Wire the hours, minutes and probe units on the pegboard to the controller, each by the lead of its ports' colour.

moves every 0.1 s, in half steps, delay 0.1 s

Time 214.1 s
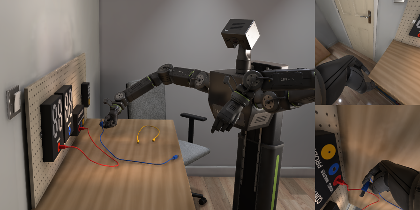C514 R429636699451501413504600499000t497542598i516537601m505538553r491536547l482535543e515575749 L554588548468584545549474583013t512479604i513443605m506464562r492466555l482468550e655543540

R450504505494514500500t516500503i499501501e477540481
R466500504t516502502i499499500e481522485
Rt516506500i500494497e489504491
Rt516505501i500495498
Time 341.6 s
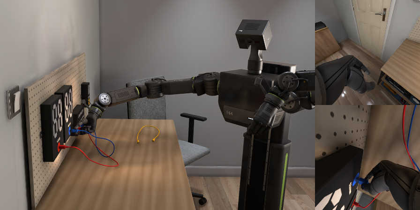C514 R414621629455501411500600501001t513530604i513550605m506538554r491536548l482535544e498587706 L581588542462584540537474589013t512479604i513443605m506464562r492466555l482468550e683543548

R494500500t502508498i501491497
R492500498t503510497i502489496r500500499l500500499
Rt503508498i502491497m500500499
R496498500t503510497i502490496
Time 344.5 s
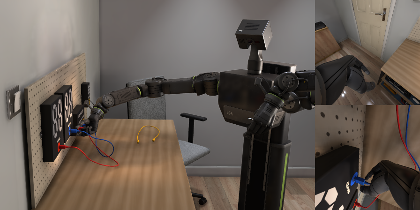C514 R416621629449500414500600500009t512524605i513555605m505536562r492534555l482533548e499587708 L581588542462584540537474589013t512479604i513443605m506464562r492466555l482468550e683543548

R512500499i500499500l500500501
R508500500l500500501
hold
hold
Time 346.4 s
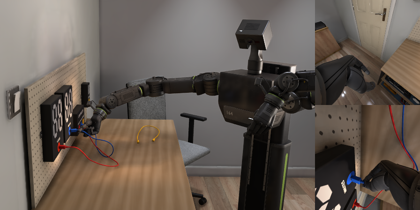C514 R418622628447500416500600500000t511536604i516541605m505537560r492534553l482533548e500586711 L581588542462584540537474589013t512479604i513443605m506464562r492466555l482468550e683543548

R500496502t504516495i502486494m500500497r500500498l501500498
Rm500500497r500500498l501501498
R496498502t505516494i502484493r500500498
R492498502t505519492i503481491m500500498r500500498l500500498
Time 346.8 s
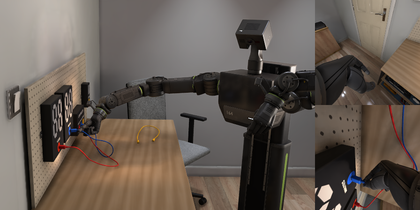C514 R418621628447500415500600500000t510537605i515542605m505537556r492534551l483534546e500586711 L581588542462584540537474589013t512479604i513443605m506464562r492466555l482468550e683543548

R488498501t505522490i503478489m500500498r500500498l500500498
R484498501t507525488i505476486r500501498
R482498501t508526487i506473485m500501498
R480498503498502500500t509528485i506471482l500501499
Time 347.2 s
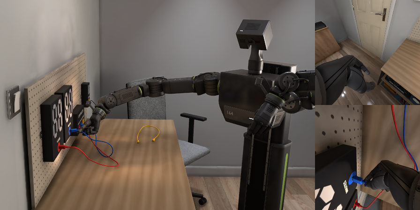C514 R417621628447500415500600500000t507539604i514542605m505537554r492534549l482534544e499586709 L581588542462584540537474589013t512479604i513443605m506464562r492466555l482468550e683543548

R478498503r499501499
R476498503
Ri506473483
R478496505t510524487r500501499
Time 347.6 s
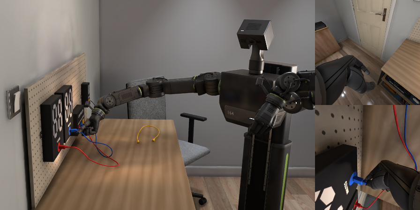C514 R416622628447501415501600500000t506543602i514540605m505539553r491535547l482535543e499587708 L582588542462583540537474589013t512479604i513443605m506464562r492466555l482468550e683543548

hold
hold
R484494507
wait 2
R492494507t509520490i505476486m500499500r500500501
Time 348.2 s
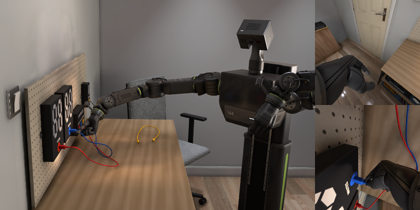C514 R415622627447501415501600500000t506543602i514540605m505539553r491536547l482535543e499587707 L582589542462584540537474589013t512479604i513443605m506464562r492466555l482468550e682543548

R500494508t508504497i502491495m500500502r500500503l500500502
R505494508t507486502i499510500m500497506r500498506l501498506
R507494508t506479503i498517501m500499505r500498507l500499505
R507496510t506476503i497518500m500500505l500499503
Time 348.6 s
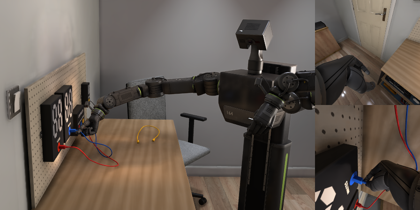C514 R416622627446500416501600500000t507540601i515543604m505537557r492535551l482534546e499586708 L581589541462584540537474589013t512479604i513443605m506464562r492466555l482468550e682543548

Rt508480502i498512501m500500505r500499503l500500501
Rt502493500i499504500m500499503l500500501
Rt499500500m500499502r500500501
Rt498504500i500499500l500500501
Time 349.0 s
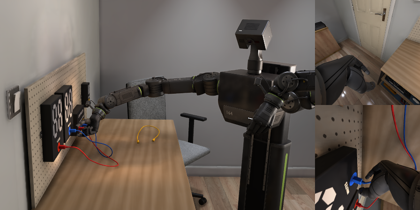C514 R416621629446500416500600499017t514518605i513558605m505536562r492533555l482533548e499586710 L581588542462584540537474589013t512479604i513443605m506464562r492466555l482468550e683543548

Rt499503500i500499500
hold
hold
Rl500500501
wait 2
R504498500
R506498502
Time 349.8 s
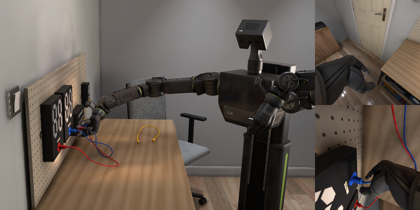C514 R417621628446500416501600499013t513521605i513558605m505536562r492534556l482533550e499586710 L581588542462584540537474589013t512479604i513443605m506464562r492466555l482468550e683543548

R506498504
R509498509l501499500
R511498515
R515498521
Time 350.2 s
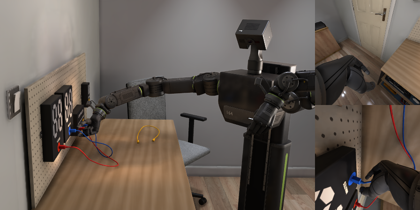C514 R417621629446500416500600499013t513521605i513558605m505536562r492534556l482533550e500586711 L581588542462584540537474589013t512479604i513443605m506464562r492466555l482468550e683543548

R520496527
R538486534502500500500
R558476540504496500500
R575464547512486501500
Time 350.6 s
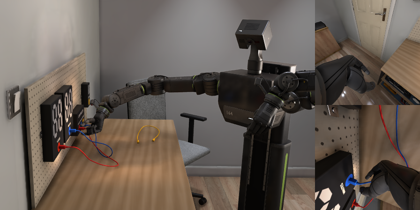C514 R422621634446500416501600500013t513521605i513558605m505536562r492534556l482532550e502584716 L581588542462584540537474589013t512479604i513443605m506464562r492466555l482468550e683543548

R585456551522476501500
R581454549530470502500
R572456542532468502500
R556464531530468502500
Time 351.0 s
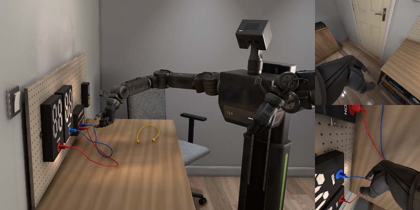C514 R434615641455509411499599510013t513521605i513558605m505536562r492534556l482532550e509578728 L581588542462584540537474589013t512479604i513443605m506464562r492466555l482468550e683543548

R543472525526472504500
R529480516520478503500
R517486511514484503500
R510492505510490503500
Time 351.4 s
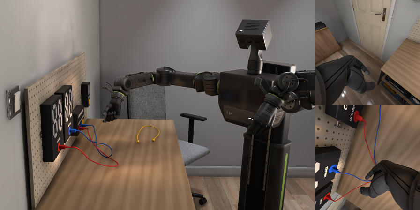C514 R442610646469523408494596526013t513521605i513558605m505536562r492534556l482532550e512576732 L581588542462584540537474589013t512479604i513443605m506464562r492466555l482468550e683543548

hold
hold
R502498500500498500500
hold
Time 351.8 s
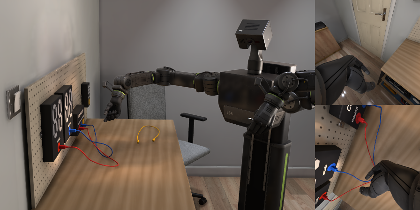C514 R443610647473527407492595530013t513521605i513558605m505536562r492534556l482532550e512575732 L581588542462584540537474589013t512479604i513443605m506464562r492466555l482468550e683543548

hold
hold
hold
B496496503
B488490507
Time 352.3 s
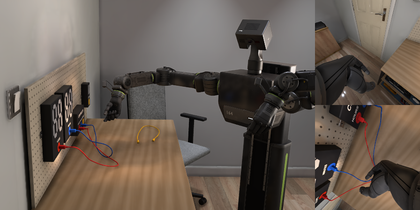C514 R443610647474527407492595530013t513521605i513558605m505536562r492534556l482532550e512575732 L581588542462584540537474589013t512479604i513443605m506464562r492466555l482468550e683543548

B479481513
B472474518
B465467523
B459462526
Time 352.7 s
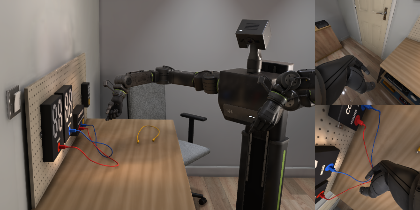C514 R445609652478527406491595529013t513521605i513558605m505536562r492534556l482532550e510575739 L587588553461584538533474591013t512479604i513443605m506464562r492466555l482468550e687543561

B454458530
B452455532
B450453533
B450452533
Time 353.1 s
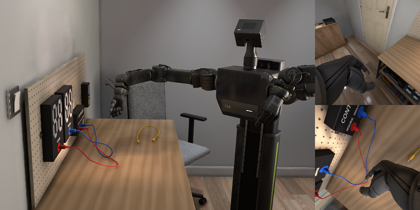C514 R448610663486527405488595528013t513521605i513558605m505536562r492534556l482532550e505575754 L598588577457584535525474593013t512479604i513443605m506464562r492466555l482468550e697543592

B451453532
B454456530
B457460527
B463466524
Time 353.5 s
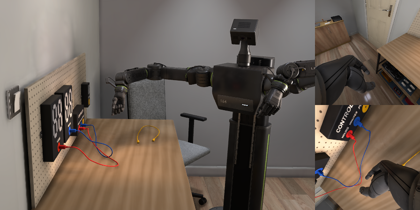C514 R449610675495526404486595527013t513521605i513558605m505536562r492534556l482532550e498575771 L606588604455584530516474595013t512479604i513443605m506464562r492466555l482468550e703543627

B469472520
B477479516
B485486510
B493493504
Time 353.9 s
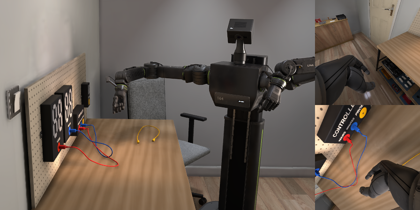C514 R450610682500526404484595526013t513521605i513558605m505536562r492534556l482532550e492575782 L610588618453584528511474596013t512479604i513443605m506464562r492466555l482468550e707543651

hold
hold
hold
hold
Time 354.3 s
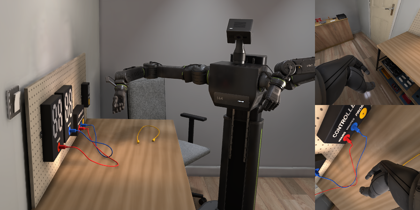C514 R450610682500527404484595526013t513521605i513558605m505536562r492534556l482532550e491575783 L611589620453584528511474596013t512479604i513443605m506464562r492466555l482468550e707543654

hold
Ri500501500
Rt500494501i500508501
Rt500482501i500519501
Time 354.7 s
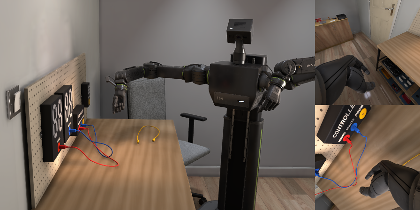C514 R450610683500527404484595526013t513521605i513558605m505536562r492534556l482532550e492575784 L611588620453584528511474596013t512479604i513443605m506464562r492466555l482468550e707543654

Rt500473500i500526500
Rt500474498i500524498
Rt500483497
hold
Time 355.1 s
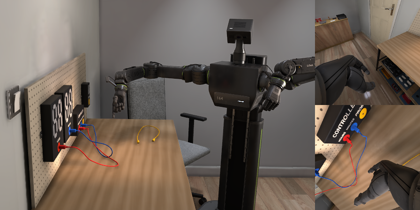C514 R450610683500527404484595526050t513497605i513583606m505536562r492534556l482532550e491575784 L611588620453584528511474596013t512479604i513443605m506464562r492466555l482468550e707543654

hold
hold
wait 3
R504500504506494502500t500503501i500499500
R507502508512488507500t500509499i500493500
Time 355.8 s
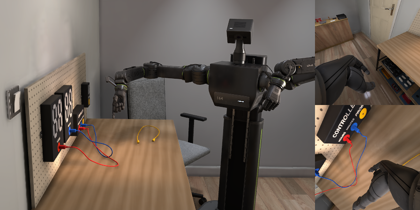C514 R450610683500527404484595526060t513490603i513588604m505536562r492534556l482532550e491575784 L611588620453584528511474596013t512479604i513443605m506464562r492466555l482468550e707543654

R513506515517478513500t500514495i500488493
R517510519523472517500t500515489i500489491
R519512521525468520500t500512488i500490487
R521514521527468522500t501511491i501490491
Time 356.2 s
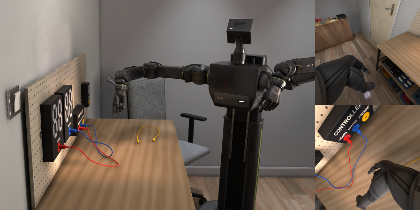C514 R451611685509535407475591532039t513504599i513574600m505536562r492534556l482532550e491575783 L611588620453584528511474596013t512479604i513443605m506464562r492466555l482468550e707543654

R523516523525468524500t501511496i501490495
R525516524525468524500t501509498i501490498
R524518526522468525500t500504499i500495500
R525518524522466525500i500495500
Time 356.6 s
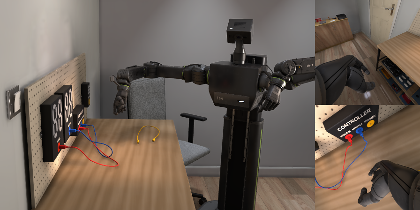C514 R455615689520551416456581539021t514516591i514563591m505536562r492534556l482532550e492575784 L611588620453584528511474596013t512479604i513443605m506464562r492466555l482468550e707543654

R525520524520466527500
R525520524518466529500t500501500i500498500
R527522524518468529500t501503500
R527524524516468531500t500501500i500497499
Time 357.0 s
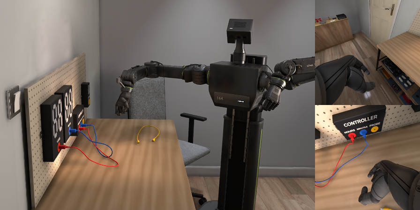C514 R459619693526565428436567537017t513518590i514558591m505536562r492534556l482532550e493575786 L611588620453584528511474596013t512479604i513443605m506464562r492466555l482468550e707543654

R529526524514468531500t500506499i501493498m500500498r500500498l500501498
R529528524512466531500t500501500i500499500m500500501r500500499l500501500
R529528524512466531500i499502501m500500501r500500501
R529530522510466533500i499504501r500500501l500500501
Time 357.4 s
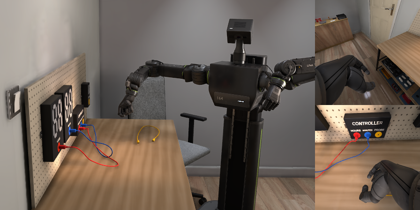C514 R463623697526574438420553530011t514521590i515554590m505536561r492534555l482533549e495573790 L611588620453584528511474596013t512479604i513443605m506464562r492466555l482468550e707543654

R529532522508468533500
R529536522506468532500
R529538522504468532500
R529542520502466534500
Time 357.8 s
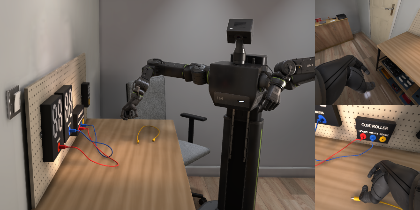C514 R468630702521583449406532513014t514521590i514558591m505536563r492534555l482533550e497572794 L611588620453584528511474596013t512479604i513443605m506464562r492466555l482468550e707543654

R529546520502466534500
R527550516500468534500
R525554514498470530500
R524554507499474524500
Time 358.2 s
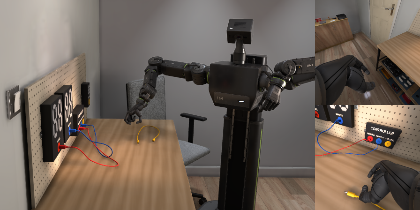C514 R472637705514587453401514496014t514521590i514558591m505536563r492534555l482533550e499570797 L611588620453584528511474596013t512479604i513443605m506464562r492466555l482468550e707543654

R518552503499482516500
R512546499
R508534498
R504522498
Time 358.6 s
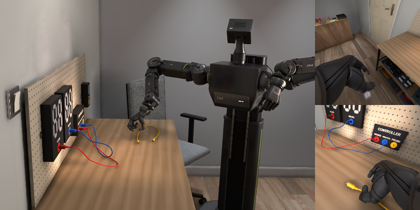C514 R476647706509588454402500482014t514521590i514558591m505536563r492534555l482533550e498572796 L611588620453584528511474596013t512479604i513443605m506464562r492466555l482468550e707543654

R502510498
R502506500
R502502500
hold
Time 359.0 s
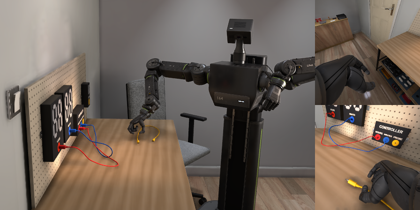C514 R476650705509588454402500482014t514521590i514558591m505536563r492534555l482533550e497573794 L611588620453584528511474596013t512479604i513443605m506464562r492466555l482468550e707543654

hold
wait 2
R504502492498504500500
R507506484498508502500
R510512475500510502500
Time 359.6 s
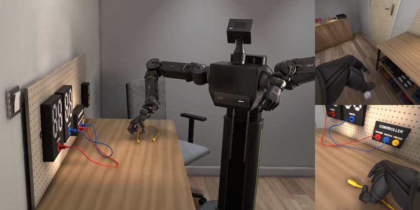C514 R476651705509588454402500482014t514521590i514558591m505536563r492534555l482533550e497574794 L611588620453584528511474596013t512479604i513443605m506464562r492466555l482468550e707543654

R510518471500510500500
R510522471
R508526472
R507524478
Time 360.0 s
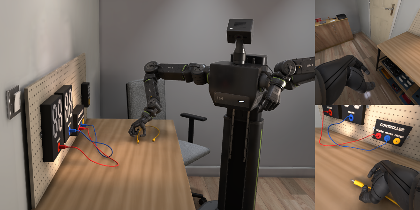C514 R478654700506588453401500488014t514521590i514558591m505536563r492534555l482533550e494578789 L611588620453584528511474596013t512479604i513443605m506464562r492466555l482468550e707543654

R507522482
R505518490
R502514494
hold
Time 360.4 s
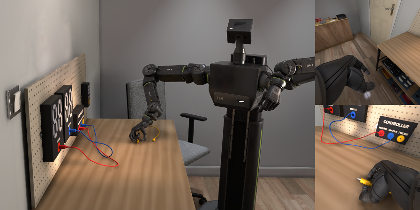C514 R479657697506588453401500488014t514521590i514558591m505536563r492534555l482533550e492581785 L611588620453584528511474596013t512479604i513443605m506464562r492466555l482468550e707543654

hold
hold
hold
hold
hold
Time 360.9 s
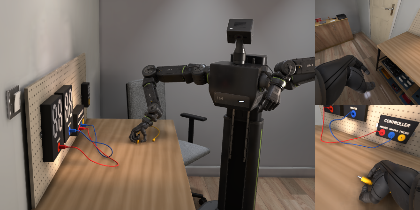C514 R479659696506588453401500488014t514521590i514558591m505536563r492534555l482533550e492582784 L611588620453584528511474596013t512479604i513443605m506464562r492466555l482468550e707543654

hold
hold
R500500500
hold
hold
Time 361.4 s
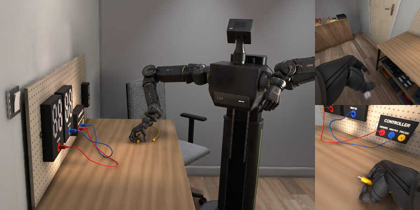C514 R479659696506588453401500488014t514521590i514558591m505536563r492534555l482533550e492582784 L611588620453584528511474596013t512479604i513443605m506464562r492466555l482468550e707543654

hold
hold
Rt501504500i501496500
Ri501495500
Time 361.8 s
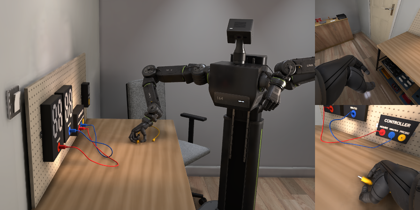C514 R478659696506588453401500488014t514521590i514558591m505536563r492534555l482533550e492582784 L611588620453584528511474596013t512479604i513443605m506464562r492466555l482468550e707543654

Rt501504500
Rt500503500i500495500
Ri500495500
Ri500495500
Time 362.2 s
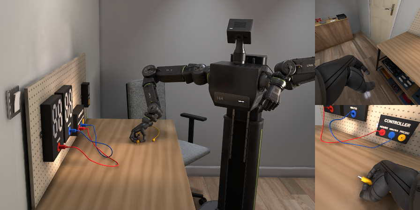C514 R478659696506588453401500488007t515525590i515553591m505536563r492534555l482533550e492582784 L611588620453584528511474596013t512479604i513443605m506464562r492466555l482468550e707543654

Rt500502500i501495500
Rt500503500i501495500
Rt500499500i500499500
Rt501506498i501494497m500500499r500500499l500500499
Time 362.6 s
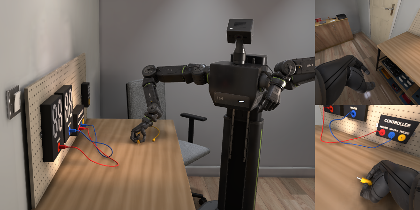C514 R478659696506588453401500488003t515527591i516548592m505536563r492534555l482533550e492582784 L611588620453584528511474596013t512479604i513443605m506464562r492466555l482468550e707543654

Rt501511495i502489494m500500497r500500497l500500498
Rt502514493i503487492
Rm500500497l501500498
R500494502m500500497r500500498l501501498
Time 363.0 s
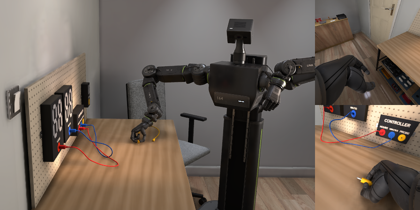C514 R478659696506588453401500488001t515528590i516546591m505536560r492534553l482533548e492582784 L611588620453584528511474596013t512479604i513443605m506464562r492466555l482468550e707543654

R500488502t501513494r500500498
R502478502m500500497r500500498l500500498
R502470500r500500498l500500498
R502462500
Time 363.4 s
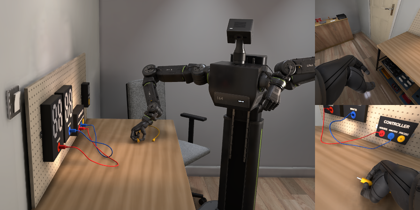C514 R478657696506588453401500488001t515528590i516546591m505536557r492534551l482534546e492581784 L611588620453584528511474596013t512479604i513443605m506464562r492466555l482468550e707543654

R502462502m500500498r500500498l500500498
R502464502
R502472502
R500480502m500501498r500501499l500501499
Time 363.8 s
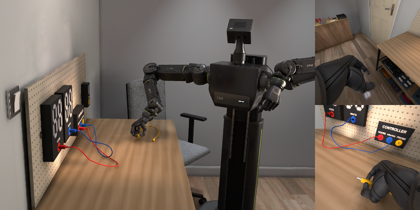C514 R478651696506588453401500488001t514528590i516546591m505536554r492534549l482534544e493579787 L611588620453584528511474596013t512479604i513443605m506464562r492466555l482468550e707543654

R500486500
hold
hold
Rt502513493m500501500r500501499
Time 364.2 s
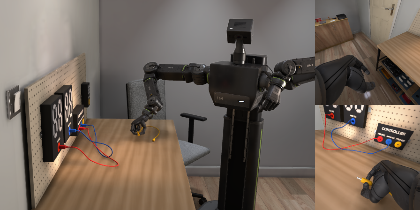C514 R478649696506588453401500488001t514528590i516546591m505537553r492534548l482535543e493578788 L611588620453584528511474596013t512479604i513443605m506464562r492466555l482468550e707543654

hold
hold
R502488504500508496500
R500474508500516492500
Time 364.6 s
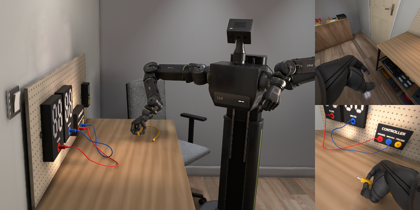C514 R478648696506588453401500488002t515528590i516546591m505538553r492535547l482535543e493578788 L611588620453584528511474596013t512479604i513443605m506464562r492466555l482468550e707543654

R493462518501526484500
R488458527501532480500
R484458537499536476500
R479462543497538476500
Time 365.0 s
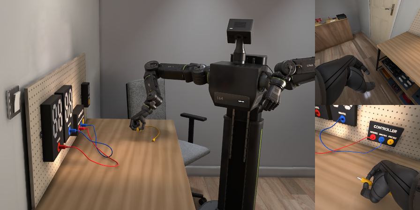C514 R477642699507588453401510503002t515528590i516546591m505538553r492535547l482535543e494576789 L611588620453584528511474596013t512479604i513443605m506464562r492466555l482468550e707543654

R477466549495540476500
R473468552495540476500e522486537
R473472556493540476500
R471474556493538476500
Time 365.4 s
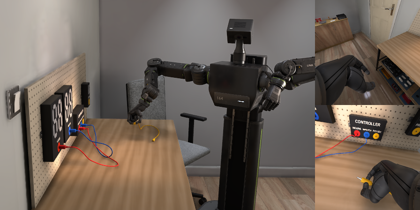C514 R473637707508585449407524526002t515528590i516546591m505538553r492535547l482535543e498572795 L611589620453584528511474596013t512479604i513443605m506464562r492466555l482468550e707543654

R470476558491538477500
R468476558489538477500
R468478560487540479500
R466478560487540479500
